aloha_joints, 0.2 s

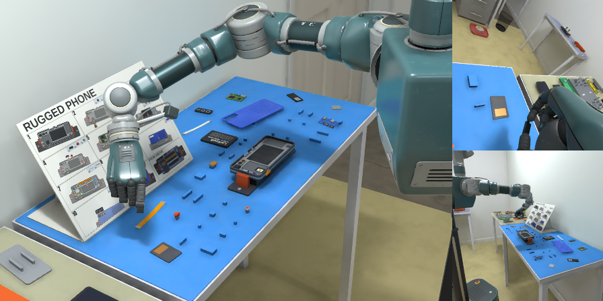R joints 84 41 -103 72 134 -64 -89, 561 -118 81, 0 7 -100, -22 97 7, 11, tips 18 29 106, 18 64 108, 6 45 63, -10 43 56, -22 42 51. Torso joints 701. Base. Camera 307 882 799, 6 -86 -50, -100 -5 -3
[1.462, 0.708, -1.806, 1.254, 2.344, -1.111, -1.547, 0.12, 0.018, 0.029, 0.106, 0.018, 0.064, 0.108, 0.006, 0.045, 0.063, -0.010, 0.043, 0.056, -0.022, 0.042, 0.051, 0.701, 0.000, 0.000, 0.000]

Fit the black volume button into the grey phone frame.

[1.462, 0.708, -1.805, 1.254, 2.344, -1.111, -1.548, 0.00, 0.018, 0.033, 0.104, 0.019, 0.058, 0.106, 0.006, 0.044, 0.063, -0.010, 0.043, 0.055, -0.021, 0.042, 0.051, 0.701, -0.013, -0.035, -0.001]
